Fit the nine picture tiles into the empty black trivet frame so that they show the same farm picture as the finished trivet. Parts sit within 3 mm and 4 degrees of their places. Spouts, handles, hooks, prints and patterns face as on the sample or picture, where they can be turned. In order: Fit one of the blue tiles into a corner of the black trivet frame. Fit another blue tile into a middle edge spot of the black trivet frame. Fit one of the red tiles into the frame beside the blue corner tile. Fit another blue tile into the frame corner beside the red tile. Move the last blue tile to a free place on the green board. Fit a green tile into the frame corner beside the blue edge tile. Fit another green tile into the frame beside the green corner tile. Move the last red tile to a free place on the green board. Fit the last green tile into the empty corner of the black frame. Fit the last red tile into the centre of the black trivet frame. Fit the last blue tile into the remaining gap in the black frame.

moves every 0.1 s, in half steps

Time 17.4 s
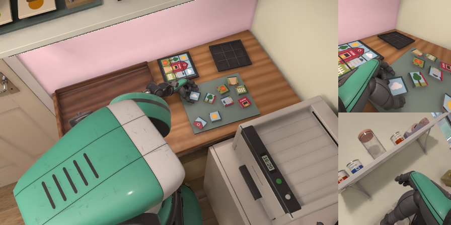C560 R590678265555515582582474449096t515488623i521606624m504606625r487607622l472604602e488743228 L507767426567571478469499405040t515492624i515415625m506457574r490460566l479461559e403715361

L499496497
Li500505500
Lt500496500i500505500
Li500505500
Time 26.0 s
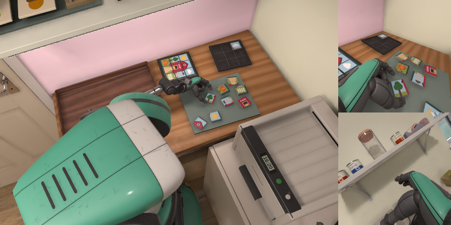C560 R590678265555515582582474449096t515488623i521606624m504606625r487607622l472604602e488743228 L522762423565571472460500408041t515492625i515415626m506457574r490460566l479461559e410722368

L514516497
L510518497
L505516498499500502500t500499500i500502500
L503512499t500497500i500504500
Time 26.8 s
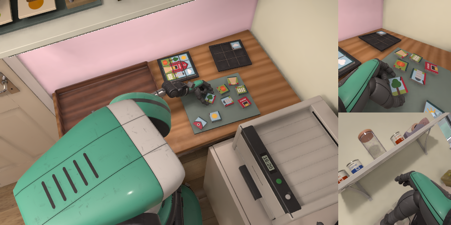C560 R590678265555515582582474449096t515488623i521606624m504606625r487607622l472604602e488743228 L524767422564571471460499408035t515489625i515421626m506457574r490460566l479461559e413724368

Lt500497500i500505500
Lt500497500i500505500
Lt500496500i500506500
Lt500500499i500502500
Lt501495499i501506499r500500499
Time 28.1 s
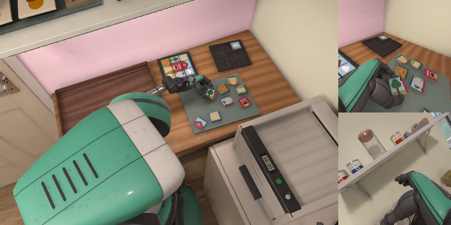C560 R590678265555515582582474449096t515488623i521606624m504606625r487607622l472604602e488743228 L525759425566571474464499407028t515485624i515428625m506456567r490460560l479460554e414725369

L522490576500478500500m500500497r500499497l500500498
L523496589500474500500
L523498595500472500500e563530533
L525500596502472501500t500486498m500499498r499499499l500499499
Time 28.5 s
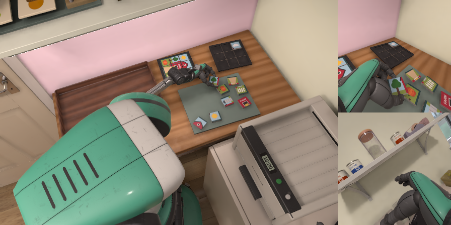C560 R590678265555515582582474449096t515488623i521606624m504606625r487607622l472604602e488743228 L529758441569571484478499402028t515485624i514428625m506456564r491459557l479460552e425732374

L527500597502470501500
L527502597502470501500
L527506597500470500500r500498499l500499499
L525512596500470500500
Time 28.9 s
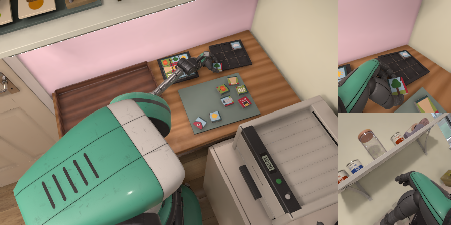C560 R590678265555515582582474449096t515488623i521606624m504606625r487607622l472604602e488743228 L536759465571571500501499400028t514485624i514428625m506455563r490458556l478459551e442736381

L524514594502470501500
L522512580502474501500e572496530
L519512564502480501500
L512510543502486501500
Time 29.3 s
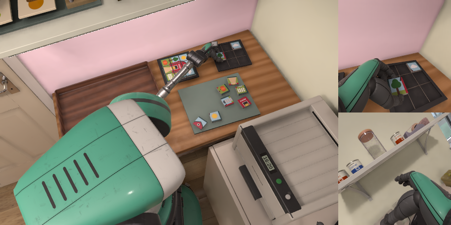C560 R590678265555515582582474449096t515488623i521606624m504606625r487607622l472604602e488743228 L541762481570571512517499402028t514485624i514428625m506455563r490457556l478458551e457735388

L505506521
L502502507
hold
hold
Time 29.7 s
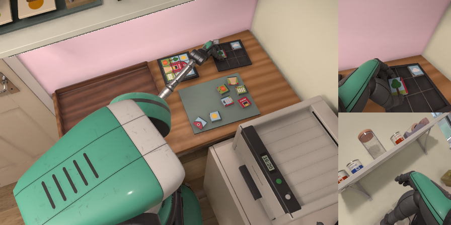C560 R590678265555515582582474449096t515488623i521606624m504606625r487607622l472604602e488743228 L542763485569571515522500402028t514485624i514428625m506455563r490457556l478458551e460735388

L500500500500498500500
hold
hold
L498502499499500502500
L497506501
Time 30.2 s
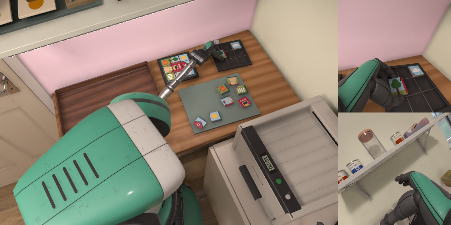C560 R590678265555515582582474449096t515488623i521606624m504606625r487607622l472604602e488743228 L542763485569571516523500403028t514485624i514428625m506455563r490457556l478458551e460735388

L499510502501500503500
L500512500
L500512500
L500512500
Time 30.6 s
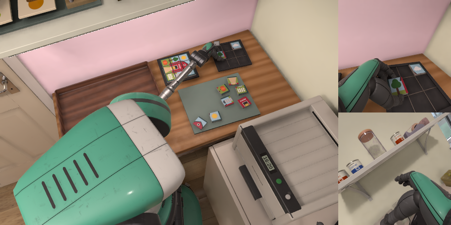C560 R590678265555515582582474449096t515488623i521606624m504606625r487607622l472604602e488743228 L542765486568572516523501403028t514485624i514428625m506455563r490457556l478458551e461735388

L500508500
L500504500
hold
L500500500
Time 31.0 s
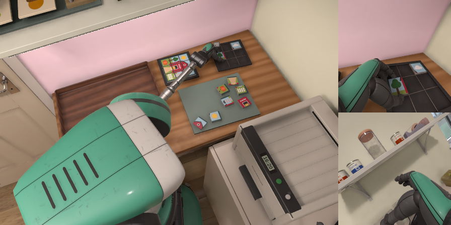C560 R590678265555515582582474449096t515488623i521606624m504606625r487607622l472604602e488743228 L542767486568572516523501403029t514486624i515428625m506455563r490457556l478458551e461735388

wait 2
Lt500493500i501507499
L500498500t500501500i500501500
Li500499500
L500496500
L500492500t500499500i500499500
L500486500t500501500i500499500
L499478497t500507500i500490500m500501503r500501502l500501501
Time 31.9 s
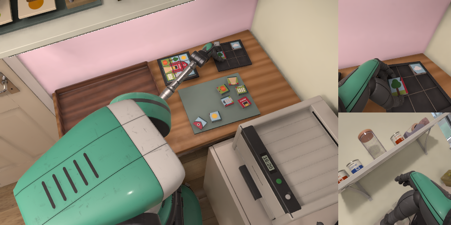C560 R590678265555515582582474449096t515488623i521606624m504606625r487607622l472604602e488743228 L542766486568572516523501403031t514487624i514426625m506455563r490457556l478458551e461735388

L498470495t501508500i501488500m500501506r500504504l501503503
L495468485500504500500t501505500i501491500r500501505l500501504
L489472471500508500500t501500500m500500506r500501503l500501503
L481482446500516500500t500498500m500500506r500499504l500501506
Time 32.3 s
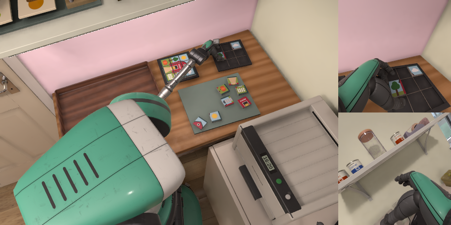C560 R590678265555515582582474449096t515488623i521606624m504606625r487607622l472604602e488743228 L540759483568572515520501402043t515494624i515415626m506457569r490459560l478460554e457736387

L474492425498522499500t500498500e425506471
L468496410498526499500r500499503e415502465
L466500405500528500500m500500501r500500502l501500501e412496462
L466500405500530500500
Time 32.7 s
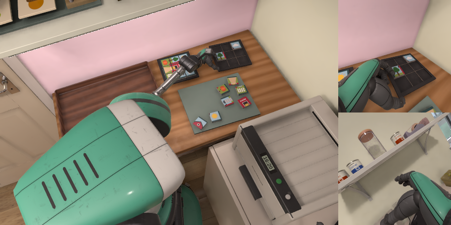C560 R590678265555515582582474449096t515488623i521606624m504606625r487607622l472604602e489743228 L534758465569572503503501400041t515492624i515415626m506457574r490458564l478461559e441736380

L467502403498530499500r500501501
L467502403499530497500r500501501
L467502403499530497500
L467500403498528499500r500501501
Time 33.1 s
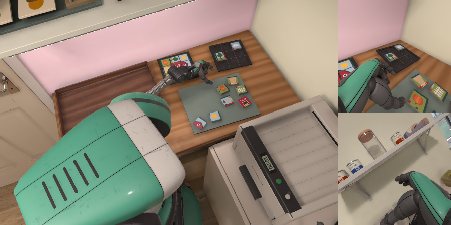C560 R590678265555515582582474449096t515488623i521606624m504606625r487607622l472604602e489743228 L527758444569572488482501402041t515492624i515415626m506457574r490459565l479461559e424732371

L469500402498528499500e425452471
L469502402500530500500
L467504403500530500500
L467506403498530499500
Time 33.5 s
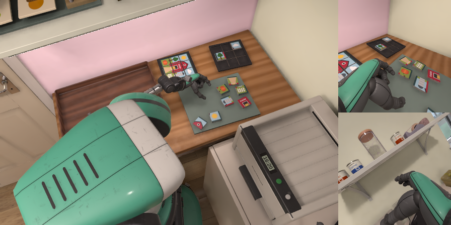C560 R590678265555515582582474449096t515488623i521606624m504606625r487607622l472604602e488743228 L520758425565572476465501406041t515492624i515415626m506457574r490460566l479461559e409721365

L467508403498530499500
L469510404498530499500
L470512406498528499500
L472514418498524499500e472450488
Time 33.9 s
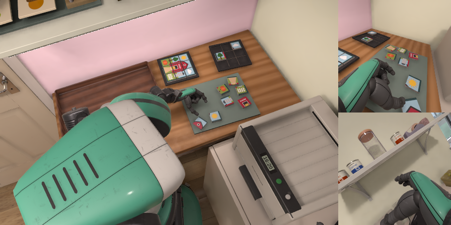C560 R590678265555515582582474449096t515488623i521606624m504606625r487607622l472604602e488743228 L513760402558571461445500417041t515492624i515415626m506457574r490460566l479461559e398707362

L477512434498520499500e484478469
L486508457498514499500e492496469
L493506478e497500484
Le499502496
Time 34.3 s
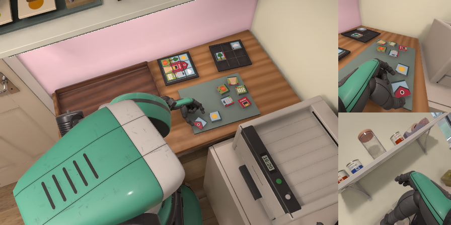C560 R590678265555515582582474449096t515488623i521606624m504606625r487607622l472604602e488743228 L509762392554571455437500423041t515492624i515415626m506457574r490460566l479461559e396704357

L501502498
L500500500
hold
L500500500
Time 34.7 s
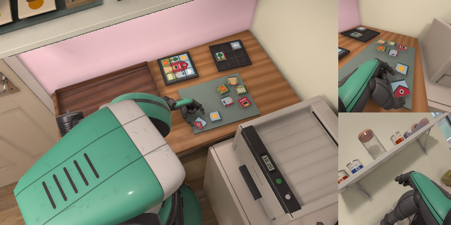C560 R590678265555515582582474449096t515488623i521606624m504606625r487607622l472604602e489743228 L509762392554571455436500423041t515492624i515415626m506457574r490460566l479461559e396704357

L506502496
L511506493
L512510491
L512514491
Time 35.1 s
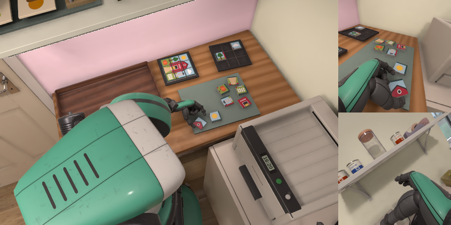C560 R590678265555515582582474449096t515488623i521606624m504606625r487607622l472604602e489743228 L510763390554571455436500423041t515492624i515415626m506457574r490460566l479461559e397706356

L508516494
L503516497t500497500i500502500
L502512501t500495500i500505500
L500508500
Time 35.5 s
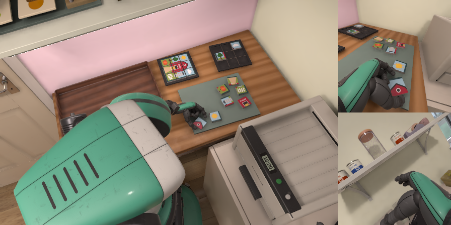C560 R590678265555515582582474449096t515488623i521606624m504606625r487607622l472604602e489743228 L512766390554571455436500423036t515489624i515418626m506457574r490460566l479461559e398709356

Lt500496500i500505500
L500500500499500502500t500496500i500505500
L500500500i500505500
Lt500497500i500505500
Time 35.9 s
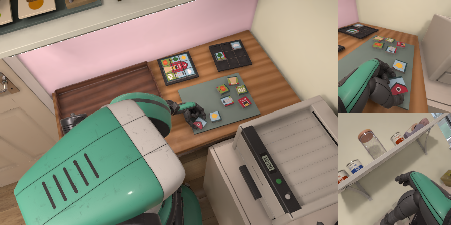C560 R590678265555515582582474449096t515488623i521606624m504606625r487607622l472604602e489743228 L512767390554571455436499423030t515485624i515423626m506457574r490460566l479461559e398709356

Lt500496500i500505500
Lt500499500i500502500
Lt500494499i500506499m500500499r500500499l500500499
Lt501489499i501511498m500500497r500500497l500500497
L500498500t501487498i501513497l501500497
L500492500t501486498i501514497m500500497r500500497
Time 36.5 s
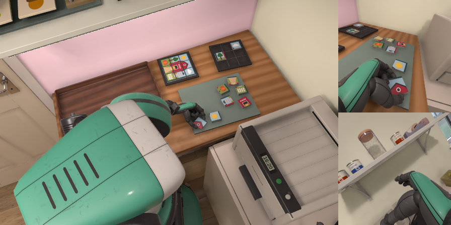C560 R590678265555515582582474449096t515488623i521606624m504606625r487607622l472604602e489743228 L512767390554571455436499423027t515484624i515426625m506457571r490460563l479461557e398709356

L500486500t501486498m500500497r500500497l501499497
L500476500m500500497
L501470504i502513498m500500497r500500497l500500498
L507468517500496500500m500500497r500500497l500500498
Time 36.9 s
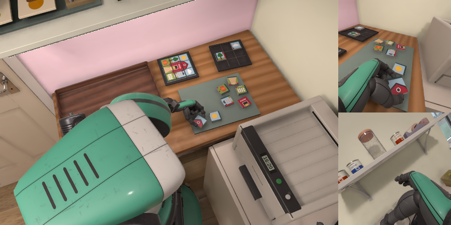C560 R590678265555515582582474449096t515488623i521606624m504606625r487607622l472604602e489743228 L512762390554571455437499423027t515484624i515426625m506457567r491460560l479461554e398708356

L512472532501492498500
L521480559501486498500m500500497r500499498l500499498
L529490580500482500500
L534494595500478500500
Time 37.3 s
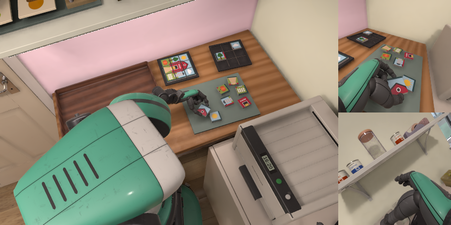C560 R590678265555515582582474449096t515488623i521606624m504606625r487607622l472604602e489743228 L517758404559571461445499416027t515484624i515426625m506456564r491459558l479460552e402714359

L534498601500474500500m500499498r499499499l500499499
L533498603500474500500
L536498602500474500500
L536498602502474501500m500499500r500499499l500499500
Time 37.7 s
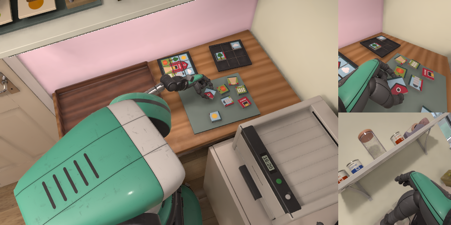C560 R590678265555515582582474449096t515488623i521606624m504606625r487607622l472604602e489743228 L525758426565571472461499408028t515484624i515426625m506455563r490459557l478459551e413725367

L536500602502474501500
L535500604502474501500
L535498604503474499500
L536498602502474501500
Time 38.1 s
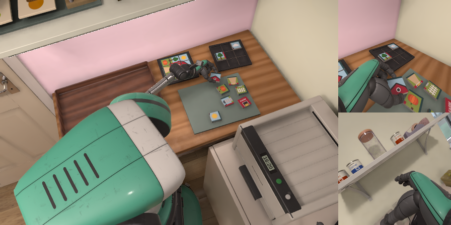C560 R590678265555515582582474449096t515488623i521606624m504606625r487607622l472604602e489743228 L532758449569571485479499402028t515484624i515426625m506455563r490458556l478458551e428733376

L536500600500474500500
L536500600500474500500
L536502602502474501500
L536504602502474501500e581494546
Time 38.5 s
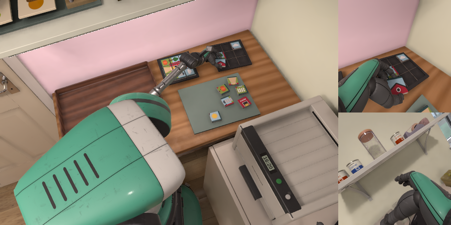C560 R590678265555515582582474449096t515488623i521606624m504606625r487607622l472604602e489743228 L539758468571571496495499400028t515484624i515426625m506455563r490458556l478458551e445735385

L536508600502474501500e584486545
L536512600502474501500e589480542
L535514598502474501500e593474542
L531514585501478503500
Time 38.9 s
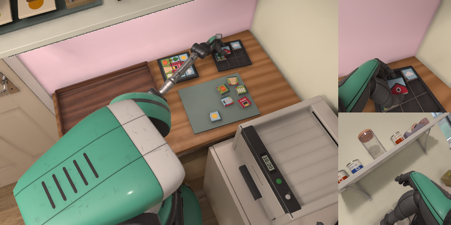C560 R590678265555515582582474449096t515488623i521606624m504606625r487607622l472604602e488743228 L548761492570570510515499401028t515484624i515426625m506455563r490458556l478458551e463730395

L524512568501482503500
L514510543502488501500
L508508520502492501500
L502504505
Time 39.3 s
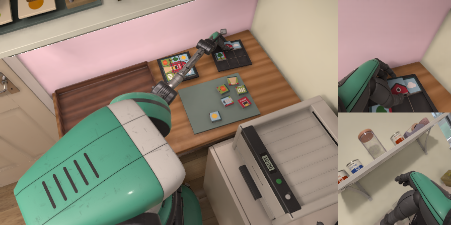C560 R590678265555515582582474449096t515488623i521606624m504606625r487607622l472604602e488743228 L551763501569571516523500403028t515484624i515426625m506455563r490458556l478458551e474725400

L502500501
hold
hold
L500502500503500503500
L503504499507500505500
